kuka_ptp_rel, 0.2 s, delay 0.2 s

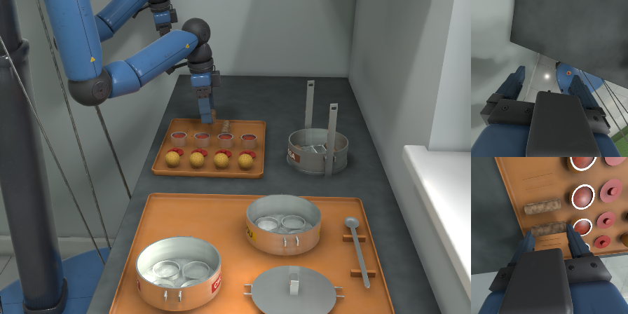R joints -35 0 108 -5 -103 44, 396 -17 885, 12 -2 -99, -19 -98 0, 65. L joints 32 -16 139 0 -113 -32, 303 356 967, 15 9 -99, 1 -100 -9, 94. Torso joints 740. Base. Camera 275 -1475 1494, 12 88 -45, 99 -13 0

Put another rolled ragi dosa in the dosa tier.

R: PTP_REL {A1 6.99, A2 2.42, A3 -2.22, A4 1.06, A5 0.29, A6 -8.75}
R: GRIP(63.5)
L: PTP_REL {A1 0.17, A2 -0.07, A3 0.06, A4 0.07, A5 0.03, A6 -0.13}
